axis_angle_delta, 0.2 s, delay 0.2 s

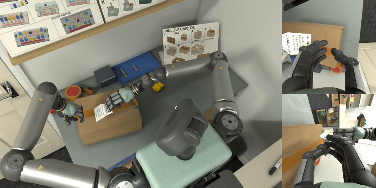R 478 122 284, 6 91 -41, 2 41 91, 0, tips 0 -6 144, 23 2 145, 0 7 146, -23 2 145. L 514 287 253, -6 -28 -96, 20 94 -29, 10, tips 0 14 145, 23 -13 147, 0 -13 147, -23 -13 146. Camera -100 259 1258, 49 -27 -83, -48 -88 1

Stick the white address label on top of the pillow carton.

right position: -0.1 0.0 -0.4; rotation: -0.01 0.98 -0.18 0.1; thumb: 0.0 0.4 -0.1; index: 0.0 -0.1 0.0; middle: 0.0 -1.0 -0.4; ring: 0.0 0.0 0.0
left position: 0.0 -0.2 -0.1; gripper: 1.0; thumb: 0.0 0.0 0.0; index: 0.0 0.0 0.0; middle: 0.0 -0.1 0.0; ring: 0.0 0.0 0.0
